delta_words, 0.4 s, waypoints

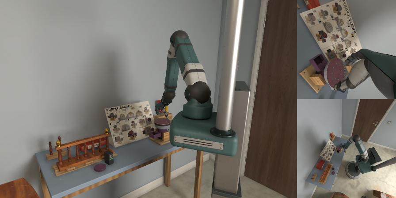R 105 450 1360, 26 91 32, -66 -7 75, 76, tips 15 1 125, 21 92 126, 4 93 125. Base. Camera 684, 0 23 97, 100 0 0

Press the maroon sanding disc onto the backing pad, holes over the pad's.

R left 3 down 18 away 13 tipnear 4 cw 21 tipleft 20 open 1t501500500i500500500m500500500 B500500500
